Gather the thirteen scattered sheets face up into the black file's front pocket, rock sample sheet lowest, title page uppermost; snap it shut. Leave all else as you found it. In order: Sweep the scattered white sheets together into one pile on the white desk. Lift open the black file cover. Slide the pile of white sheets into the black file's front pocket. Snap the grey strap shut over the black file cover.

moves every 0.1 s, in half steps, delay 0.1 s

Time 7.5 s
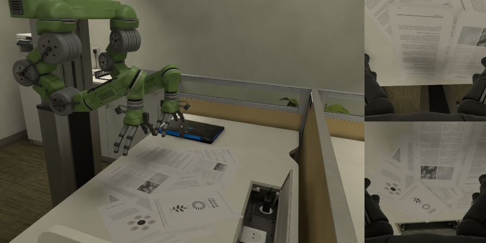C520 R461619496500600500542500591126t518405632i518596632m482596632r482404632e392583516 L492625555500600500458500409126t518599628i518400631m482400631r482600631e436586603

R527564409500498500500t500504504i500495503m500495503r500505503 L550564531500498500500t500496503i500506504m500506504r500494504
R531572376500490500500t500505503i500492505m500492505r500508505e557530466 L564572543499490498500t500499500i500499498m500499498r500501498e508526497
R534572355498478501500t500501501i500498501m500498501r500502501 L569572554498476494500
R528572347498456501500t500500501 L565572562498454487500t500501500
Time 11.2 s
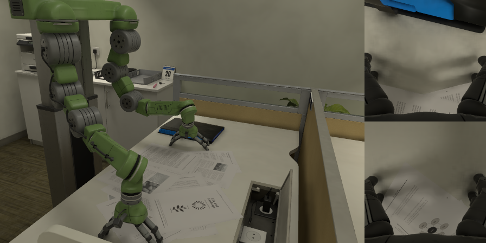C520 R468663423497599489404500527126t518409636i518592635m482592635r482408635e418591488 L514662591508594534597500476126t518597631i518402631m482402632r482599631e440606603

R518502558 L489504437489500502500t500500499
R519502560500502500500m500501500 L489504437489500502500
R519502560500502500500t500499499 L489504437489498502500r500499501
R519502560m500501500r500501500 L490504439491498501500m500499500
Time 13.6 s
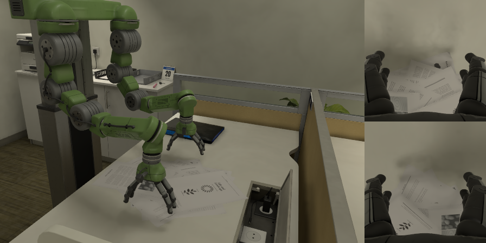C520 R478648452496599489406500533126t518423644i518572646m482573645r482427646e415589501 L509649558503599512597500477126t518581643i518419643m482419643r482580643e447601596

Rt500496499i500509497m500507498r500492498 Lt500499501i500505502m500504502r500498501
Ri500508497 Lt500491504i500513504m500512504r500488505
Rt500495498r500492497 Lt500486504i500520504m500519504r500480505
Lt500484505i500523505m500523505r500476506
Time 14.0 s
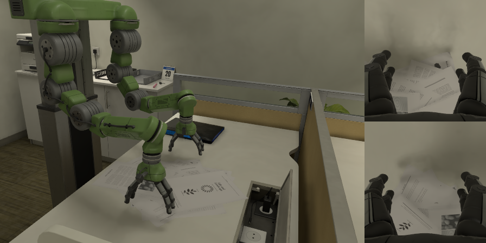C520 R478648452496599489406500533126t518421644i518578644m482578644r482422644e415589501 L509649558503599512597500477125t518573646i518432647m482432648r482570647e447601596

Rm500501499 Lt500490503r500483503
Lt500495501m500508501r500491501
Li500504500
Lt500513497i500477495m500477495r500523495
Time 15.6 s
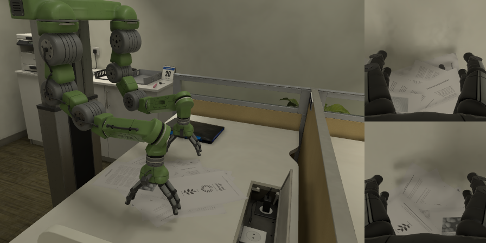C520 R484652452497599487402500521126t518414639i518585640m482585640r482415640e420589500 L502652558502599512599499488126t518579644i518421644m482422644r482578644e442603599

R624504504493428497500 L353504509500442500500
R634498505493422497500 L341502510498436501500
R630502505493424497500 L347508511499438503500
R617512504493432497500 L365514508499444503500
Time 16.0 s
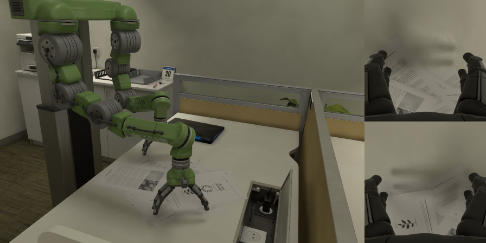C520 R510653452504599484405499470126t518414639i518586639m482586639r482414639e438583495 L471652560498599511595498530126t518578644i518422644m482422644r482578644e428606613

R587524503495450496500 L398528507499458503500
R557534502497466495500 L430538504499472503500
R528536502499482496500 L462538502499484503500e496502519
R510526500499492496500 L483526500e497496507
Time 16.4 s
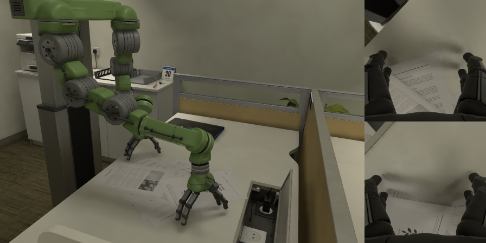C520 R524660453509598484416499446126t518414639i518586639m482586639r482414639e449579492 L456659561495599511586499551126t518578644i518422644m482422644r482578644e425608622

R501512497501496497500 L496514498499496503500e499498496
R498506497502494499500i500501499m500501499r500499499 L503506493501492502500t500501500i500499500r500501500e504506488
R497504495501488502500 L510504483500484500500i500499499m500501500
R496502491501480502500t500499499 L515504473502474499500
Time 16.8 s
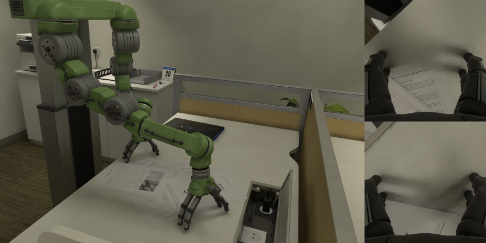C520 R524661452511598485419500442126t518414639i518586639m482587638r482412638e449579491 L456660559493599510583500556126t518579644i518421644m482419643r482580644e425608620

R493502493501476502500i500502499m500501499 L517504469502468499500r500500499
R491502494501474502500t500498499m500502499r500501500 L517504471502466499500r500499500
R487502499501474502500 L513504477500466500500t500501499i500499499r500499500
R486502505501472502500t500498499i500502499m500502499r500501500 L511504480502466499500r500499500
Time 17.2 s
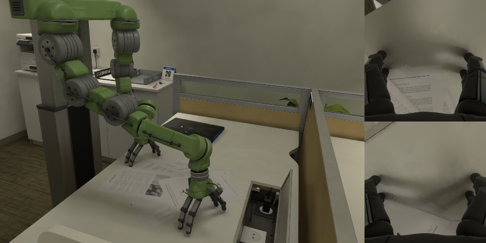C520 R523662451513598488430500429126t518412638i518588638m482589637r482411637e447580490 L460661553491599508568500573126t518579644i518421643m482418642r482581642e428610615

R482502510501474502500 L510504486502466499500t500501499i500499499
R480502514501474502500i500501499 L506504491502464499500t500501499i500498499
R476502519501474502500t500499499i500501499m500501499r500499500 L503504498502464499500r500499501
R474502523502472503500r500501500 L501504502502464499500t500501499
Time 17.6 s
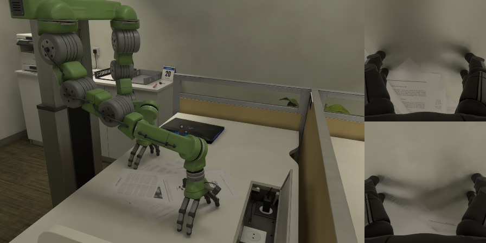C520 R519662453514599491444500417126t518411637i518589637m482590636r482410636e443582492 L461661550489599505549500587126t518581642i518419642m482417641r482582642e429611613

R473502528501474504500t500499499i500501499m500501499r500500499 L499504506502464499500r500499501
R474502530499476503500i500501499m500501499 L495504511502466499500t500501500
R477502526501480502500 L495504513503472501500
R482502520501486502500m500499501r500500501 L496504512503480501500m500505503
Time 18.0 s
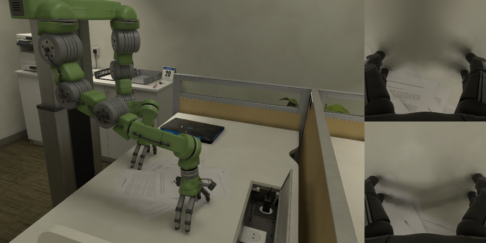C520 R514662459513599495460501408126t518410636i518590636m482592635r482410635e438584494 L460661552488599503527500596126t518582642i518419642m482416641r482582642e428611615

R495498511499492503500m500499501 L494502509m500506503
R508494502499496503500t500502501i500499501 L487498506502494499500t500499501i500501501r500497502
R523474494t500505504i500494505m500494504r500506505 L476478507t500497501i500503501m500507503r500495502
R533448487t500508506i500490507m500489508r500511508 L465454509t500493503i500510504m500511504r500489504
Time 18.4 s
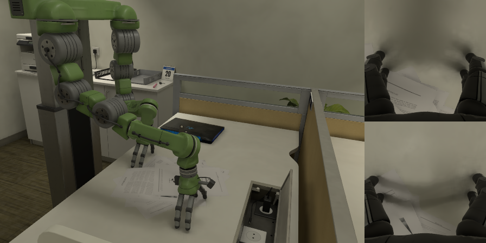C520 R516661459512599496463500407126t518412638i518589637m482590636r482410637e439583494 L458659553489599503523500597126t518581643i518420643m482421643r482580643e427611617

R533430487t500503502i500494503m500493504r500507504 L462434509t500499500i500501500m500499500r500500499
R525430490i500498501m500499501r500503502e517480493 L467432508r500503499e500464510
R515448494t500504502i500497502m500497502r500503502 L479450505
R506476498t500509504i500487506m500485506r500515506 L492478503
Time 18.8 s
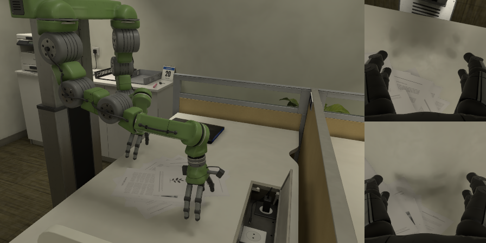C520 R521648457513599495463500407126t518416641i518583641m482584641r482417642e444578492 L452647554489599503523500597126t518579643i518421643m482420644r482579643e427605620

Rt500499500i500501500m500499501r500501501 L498498501i500499500
Rt500498499i500501500m500501500r500499500 Li500499500
Rt500501501i500502499m500503499r500497499 Lt500499501i500500501m500501500
R491508501499504498500t500499500i500503498m500504498r500496497 L507510500
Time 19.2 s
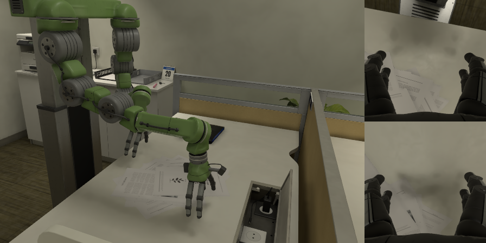C520 R522648457512599495463500407126t518419642i518580643m482580643r482421644e444578492 L452646554489599503523499597126t518580643i518420643m482420644r482580643e427605620

R482522502499510498500t500498499 L520524501499498498500
R463526506499524498500m500503498r500496498 L545528498498494497500e499508484
R446514506498538497500 L571524497498488494500e502506472
R422506507497552495500 L601514496500484493500
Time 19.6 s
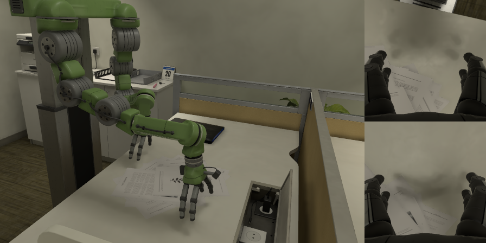C520 R515651457513599492449500414126t518417641i518583641m482583641r482417641e437583495 L460651554490599502519500598126t518579644i518421644m482421644r482580643e427607616

R405502510497564495500 L626506496498480489500
R393500513497574495500 L645498495498478487500
R390500513495578496500 L652498495500476486500
R387502512493578497500 L654498494501476487500
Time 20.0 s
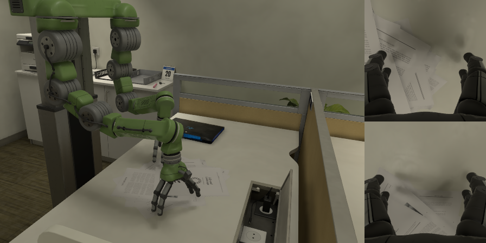C520 R495652459511598484414501448126t518417641i518583641m482583641r482417641e418591503 L488652553496600500504500600126t518579644i518421644m482421644r482580643e436608603

R389502511493578500500 L654498494501476487500
R389500511494580502500 L654496494500478486500
R389500511494580502500 L655496493501476484500
R393500510494576502500 L648496493501478487500
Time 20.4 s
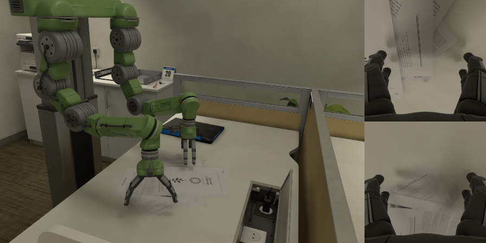C520 R472652462501597476400501501126t518417641i518583641m482583641r482417641e403595511 L520652551504600501488500599126t518579644i518421644m482421644r482580643e454606592

R400502510492570503500 L636496494501480487500
R416506509493560505500 L615502494501482487500
R431516509495548503500 L591512495500484490500
R450528505498534504500 L564524497500490493500
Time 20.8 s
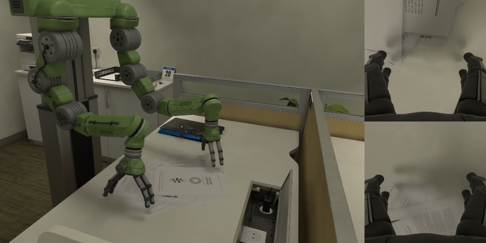C520 R454653463489596474410501543126t518417641i518583641m482583641r482417641e393596516 L544654550509600503475500597126t518579644i518421644m482421644r482580643e471599585

R468538503499522503500 L540536499501494494500
R482536502499512503500 L520536498
R491528501 L506526498t500502499i500499499m500499499r500501499
R504514502502500499500t500499499i500501499m500501499r500499499 L493512497499498498500
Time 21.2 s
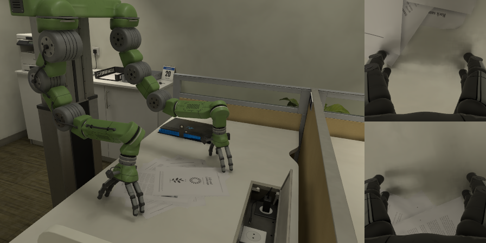C520 R450660464485596475415500552126t518417641i518583641m482583641r482417641e392598516 L550660549511599504472499596126t518579644i518420644m482421643r482580643e475598583

R511506505505498497500t500499500i500501500m500501500r500501500 L479506495499494498500i500499499m500498499
R523506509505494497500t500497498i500504498m500503498r500498498 L463506489500490500500t500503498i500496498m500496498r500504498
R537506511506492498500t500499499i500501499m500501499r500499499 L447508483502484499500t500501499i500499499m500498500r500501500
R545506513508490497500t500496496i500504496m500504496r500495496 L438508480502480499500t500506495i500494495m500494496r500506496
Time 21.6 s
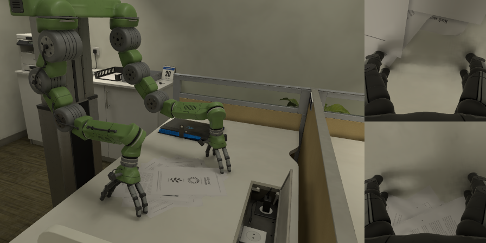C520 R455661465488597477413501549126t518415640i518585640m482587639r482414639e394598515 L545661548512599504465500594126t518583641i518416641m482418642r482582642e470600584

R546506514508490497500t500499499i500501499m500500499r500498499 L436508481500480500500t500502499i500500499m500499500r500501500
R546506514508490497500t500494496i500506495m500506495r500494495 L437510485501480502500t500506496i500495496m500495496r500505496
R547506512508490497500t500497498i500503498m500503497r500497497 L439508489501478502500t501502498i500498499m500498499r500501499
R545506508507490495500t500494495i500507496m500507495r500493495 L442510494501478502500t501507494i500494495m500493495r500507495
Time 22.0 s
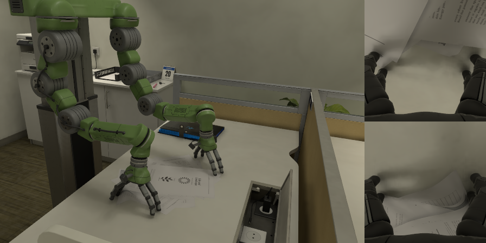C520 R464662467491598482410500544126t518410636i518589636m482591635r482408634e400598512 L533662544512599506452500588126t518590637i518409636m482414639r482586639e463604585

R541506506505490497500t500498499i500503499m500504498r500496498 L444508497500478500500t501503497i500498498m500498498r500503498
R538506506506490498500t500494495i500507496m500510494r500491494 L451508502500478500500t500507493i500494495m500493495r500507495
R537506504506490498500t500498498i500502498m500505496r500495496 L455508505501480502500t500504496i500497496m500497497r500503497
R528506502508492497500t500496496i500505497m500507495r500492494 L465508505501484502500t500508493i500490493m500491495r500509495
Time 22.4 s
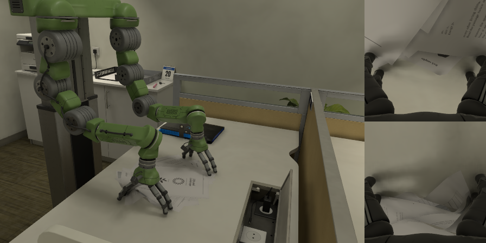C520 R473663468494599485407500537126t518405632i518595633m482598631r482404632e406598510 L524663544511599507439501579126t519597630i518406633m482408635r482592635e456607588

R517504500508496497500i500503498 L475508505502490503500t500504497i500488491m500492495r500508495
R507502495 L488504508502494503500t500501500i500488491
R499494488t500501501i500499501r500497498 L502496511t500499502i500496497m500501500r500499500
R492474478t500507506i500493504m500492504r500507504 L516474516t500492507i500508505m500508504r500492504
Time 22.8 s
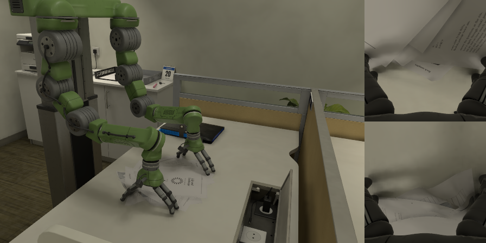C520 R475663467496599489406500535126t518403630i518598631m482602629r482399630e408598508 L521663546510599508435501576126t519599629i518398629m482401631r482598631e455607589

R486448469t500512509i500487508m500487508r500513508 L525450522t500489509i500513508m500513508r500488508
R485432467t500511509i500488507m500487508r500513508 L526434523t500488509i500513508m500512508r500488508
R486430473t500510508i500493505m500488509r500511508 L519430521t500488509i500511508m500511508r500488508
R493450483t500502502i500496503m500490507r500505504 L512448514t500496503i500511507m500504503r500495504
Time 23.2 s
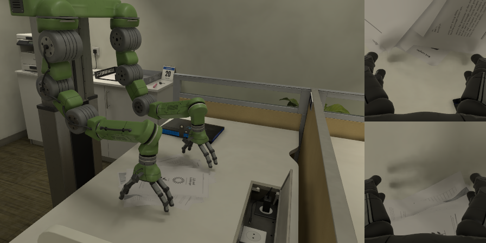C520 R472652461496599489406501535126t518416641i518586639m482587638r482413638e408594507 L526652550510599508435500576126t519585640i518412638m482415640r482584640e458605588

R497476492t500503502i500496503m500495504r500505504 Lt500496503i500505504m500505503r500496503
Rt500503501i500495503m500496502r500505503 Lt500500499i500502501m500502501r500498501
Rt500504502i500494503m500493503r500508504 L498500501t500492503i500512505m500514506r500487505
Rt500498498i500501499m500501498r500500499 Lt500497501i500504502m500502501r500498501
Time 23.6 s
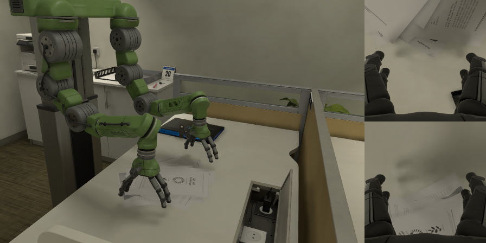C520 R472649460496599489406500535126t518420643i518580643m482580643r482419643e408593506 L527649550509599508435500576126t519581642i518420643m482422644r482578644e459604588

R497510502t500492495i500507495m500508495r500493495 L498506504500506500500t500498502i500503502m500502502r500498502
R498524501500502500500 L496516505498514501500t500500501r500501500
R498526501500504500500i500505497 L492516510497532502500t500498502i500501501
R500516500500508500500 L489508515498548504500t500495502i500508503m500508503r500492503
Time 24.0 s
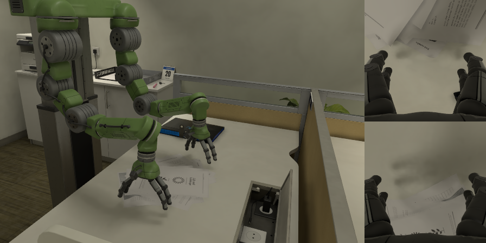C520 R472652460495599489407500537126t518413638i518587638m482587639r482413638e409595506 L526651551509599506443500582126t519578644i518423645m482423645r482576645e458605589

R499506498500510500500 L485500520497570507500t500498501i500501500m500501500r500501500
R496502498500512500500 L479498526497586509500m500499499r500502499
R496500498499514498500 L479498529498596511500r500503499
R498498497499516498500 L479498529500602510500i500498500
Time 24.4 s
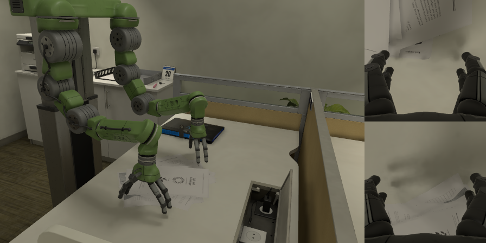C520 R472654460495599489410500544126t518412638i518588638m482587638r482412638e409595506 L523652556505600500496500600126t519576645i518425645m482425645r482576645e454606594

R498498497500516500500 L479500529502604511500m500499500
R498498497500516500500 L478500528505604511500
R498500497500516500500 L478500528507604510500
R498500497500516500500 L478498528508604509500
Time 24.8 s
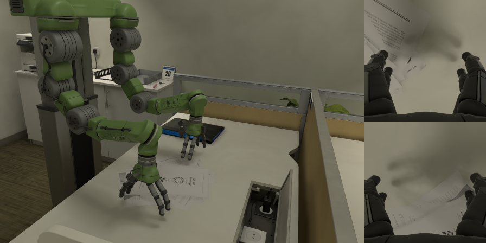C520 R472653459494599490416500554126t518412638i518588638m482587638r482412638e410595505 L518652561498600502564500577126t519576645i518423645m482423645r482576645e452604596

R498498497500514500500 L477498526509600506500
R498498497500512500500 L480500524509592506500
R498504497500512500500 L482506520509580503500
R496514498500510500500 L485514517508564502500
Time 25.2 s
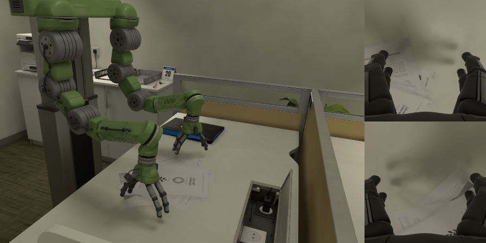C520 R472654458493599491422500562126t518412638i518588638m482587638r482412638e411595505 L514652566498600510597500522126t519576645i518423645m482424645r482576645e449602597

R497526499500506500500 L489526512504544499500
R498538501500504500500 L493538507503528501500
R500536500 L495536503501514502500
R500524500 L497526502500506500500
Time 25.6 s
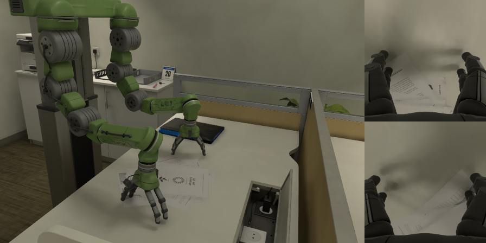C520 R471660458492599491424500565126t518412638i518588638m482587638r482412638e411597504 L513659568500599512600500499126t519576645i518423645m482424645r482576645e446603598

R498512504 L496514501t500501499i500499499m500499499r500501499
R498504508499498498500i500501499m500501499 L490506500499498498500t499500500i500501500m500501500r500499500
R498504518t500499499r500499499 L484506499t500504498i500496498m500496498r500504498
R498504526500496500500 L476508497502496499500t500501500i500499500m500499500r500501500
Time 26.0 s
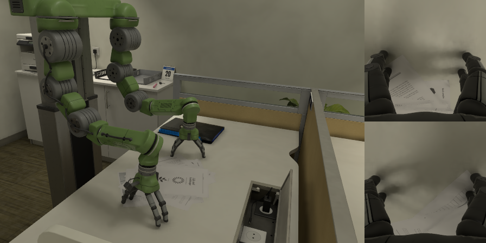C520 R472662459492599491423500564126t518412638i518588637m482589637r482412637e410598505 L512660568500599512600500499126t518577645i518423645m482422644r482578644e445604599

R500504532500496500500t500498498i500502499m500501499r500498498 L471510493502494499500t500506496i500494496m500493496r500507495
R499504534500496500500r500498499 L467510491t500499500i500501500m500501500r500501499
R499502534499496498500t500498499i500502499m500501499r500497499 L466510489502494499500t500504497i500496497m500496497r500504496
R498502533499494498500t500498499i500502498m500501499r500498498 L464510491502494499500t500501500i500498499m500500499r500501499
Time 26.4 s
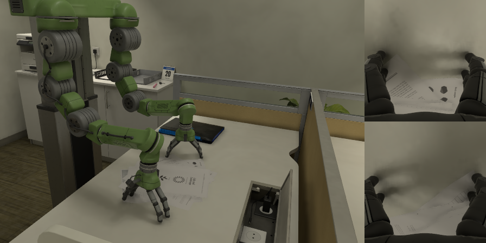C520 R472662465493599491422500562126t518410636i518590637m482592635r482408635e408598507 L506661566499599512600500502126t518580643i518420643m482416640r482584641e442605600

R499502530500494500500i500502498r500499499 L463510489t500507496i500493496m500495496r500506496
R499502530500496500500t500499499 L463510484499494498500t500503498i500496497m500498498r500503498
R500502532500496500500t500499499i500502499m500501500 L461510483t500506495i500493495m500494496r500506495
R497502531499496498500 L461510483502494499500t500503498i500498499m500499500r500501499
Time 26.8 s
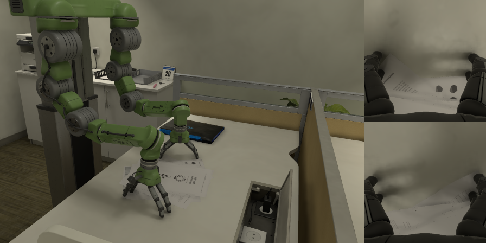C520 R472663471493599491419500559126t518408635i518592635m482593634r482407634e407599509 L500662563499599512600500505126t518586639i518414639m482409635r482591635e439605602

R497502531499496498500t500498499i500502499m500502499r500499500 L463510482502494499500t500506495i500494495m500495496r500505495
R498502528500496500500t500498498 L465508481502494499500t500503498i500497498m500499499r500502498
R499502523500496500500t500499499r500499500 L470508484t500507494i500492494m500493495r500508494
R497502514 L476510490502496499500t500508493i500490494m500489492r500512491
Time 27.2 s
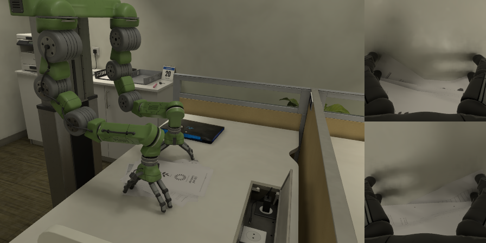C520 R472663476493599490417500556126t518406633i518593634m482595633r482405633e405599511 L493663559499599512600500508126t518592634i518408635m482406633r482594634e437606603

R495500503m500499500r500501500 L484506501m500488492r500513491
R491494494t500502501i500499500r500500499 L491500511t500498502i500502501m500496497r500504497
R485474481t500507506i500493505m500493505r500506504 L494478523t500491508i500511507m500510506r500491506
R479450473t500512509i500488509m500489508r500511508 L495450535t500488510i500513508m500513508r500487508
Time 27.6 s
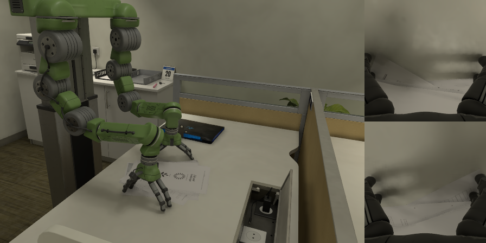C520 R470661475493599490417500556126t518409635i518592635m482593634r482406634e404599511 L491662561499599512600500509126t518594633i518406634m482402631r482598631e435606604

R480432470t500511508i500488508m500488508r500512508 L493432536t500488509i500511507m500513508r500487508
R481430476t500506503i500494504m500494504r500507504 L494430531t500495504i500506504m500511508r500490507
R487450485t500501500i500498501m500497502r500504502 L498450518t500495503i500504503m500510507r500495504
Rt500505502i500487505m500489505r500512505 Lt500496502i500504503m500505503r500495503
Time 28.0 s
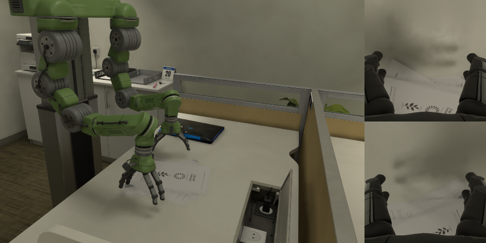C520 R467649470494599490417500556126t518419642i518582642m482583641r482417641e402595511 L491649567499599512600499509126t518583641i518416641m482416641r482585640e432602607

R499496498t500500501i500498501m500497502r500502501 L499496503t500499500i500501501
Rt500503502i500491504m500491504r500507503 Lt500493503i500512505m500513505r500486506
Rt500499500i500505499m500503499r500497500 Lt500499501i500502501m500501501r500497502
Lt500496502i500509504m500507503r500493503
